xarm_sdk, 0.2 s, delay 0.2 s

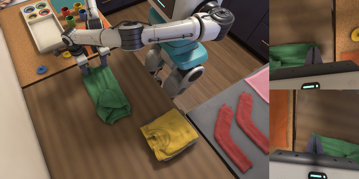R 420 -68 17, 0 0 -100, -9 100 0, 8. L 534 -57 17, 0 0 -100, 10 -100 0, 6. Base. Camera 546 589 808, -22 -46 -86, -90 44 -1
right.set_servo_cartesian([419.7, -67.9, 16.9, -179.8, 0.2, -174.6])
right.set_gripper_position(55)
left.set_servo_cartesian([534.1, -57.2, 17.4, 179.7, -0.1, 5.5])
left.set_gripper_position(41)
base.move(0.0, 0.0, 0.0)

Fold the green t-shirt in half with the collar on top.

right.set_servo_cartesian([418.8, -66.0, 16.9, -180.0, -0.1, -174.5])
right.set_gripper_position(51)
left.set_servo_cartesian([534.6, -53.7, 17.4, 179.9, 0.0, 5.6])
left.set_gripper_position(30)
base.move(0.0, 0.1, 0.0)
